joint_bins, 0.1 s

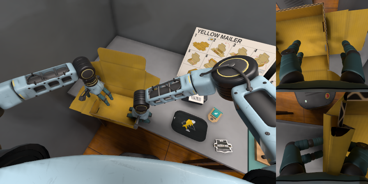R joints 80 2 -127 89 78 -52 15, 350 18 799, 0 1 -100, 18 98 1, 6, tips 19 -3 105, 19 19 107, -19 19 107, -19 -4 105. L joints 48 58 -70 109 65 -82 -59, 416 242 888, -1 0 -100, 32 95 -1, 106, tips 18 59 134, 19 -62 132, -19 -62 132, -19 63 131. Torso joints 783. Base. Head 6 59. Camera 120 8 1468, 51 5 -86, 10 -99 0

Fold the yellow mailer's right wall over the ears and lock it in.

128 128 128 128 128 128 127 9 128 128 128 128 128 128 128 128 128 128 128 128 128 127 128 128 128 127 128 254 128 128 128 128 128 128 128 128 128 128 128 128 128 128 128 128 128 128
